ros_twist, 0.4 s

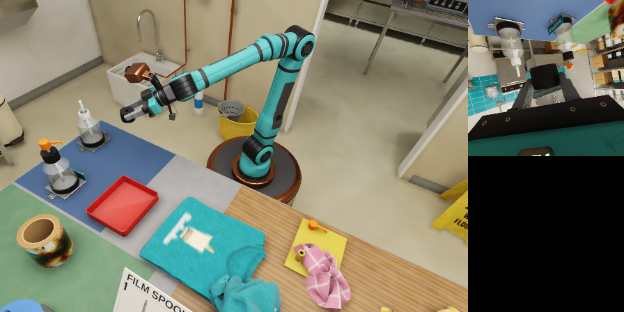R 503 -452 248, 44 -79 -43, 88 48 0, 49. Base. Camera 1221 95 917, -69 -13 -71, -28 96 9

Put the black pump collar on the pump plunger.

twist: {linear: {x: -0.028, y: -0.242, z: 0.037}, angular: {x: -0.01, y: 0.00, z: -0.13}}
gripper: {position: 0.039}
cmd_vel: {linear: {x: 0.000, y: 0.000}, angular: {z: 0.000}}
